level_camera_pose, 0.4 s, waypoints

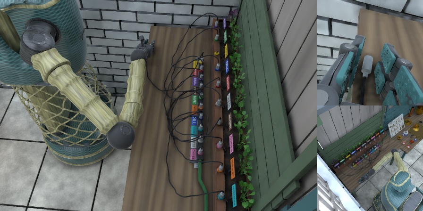R -51 1212 1276, 21 44 87, 97 0 -24, 27. Base. Camera 1246, 0 82 57, 100 0 0
R487803569521544587597500476027 B500500500

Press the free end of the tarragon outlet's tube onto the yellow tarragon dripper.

R487803569521544587597500476000
